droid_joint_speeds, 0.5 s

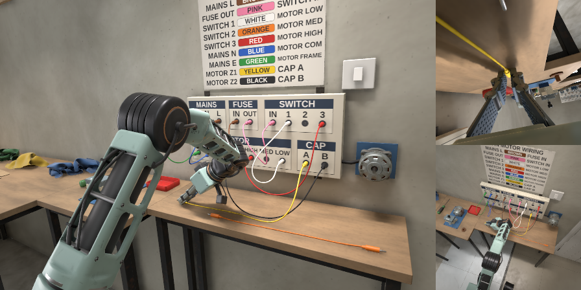R joints 10 33 13 89 50 62 -108, 599 203 22, 11 76 -64, -99 14 0, 11. Torso joints 89. Base. Camera -86 -352 412, 83 50 -23, 50 -86 -6

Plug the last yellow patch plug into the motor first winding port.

[0.05, -0.35, -0.03, 0.24, 0.12, -0.14, 0.23, 1.00, 0.000, 0.000, 0.000, 0.000]
